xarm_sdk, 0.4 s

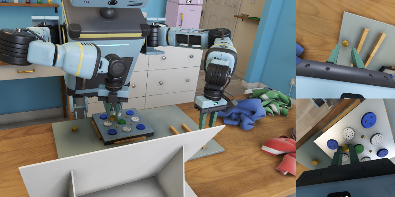R 399 -53 50, 0 -1 -100, 36 93 -1, 20. L 585 259 61, 1 1 -100, 1 -100 -1, 35. Base. Camera 1213 -309 557, -80 40 -44, 41 91 8
right.set_servo_cartesian([398.9, -53.0, 50.4, -179.3, 0.1, 159.1])
right.set_gripper_position(155)
left.set_servo_cartesian([585.0, 258.6, 61.0, -179.7, -0.5, 0.5])
left.set_gripper_position(272)
base.move(0.0, 0.0, 0.0)

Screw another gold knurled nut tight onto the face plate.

right.set_servo_cartesian([399.9, -53.0, 50.4, -179.8, 0.7, 114.2])
right.set_gripper_position(232)
left.set_servo_cartesian([585.3, 258.8, 60.8, -179.7, -0.5, 0.5])
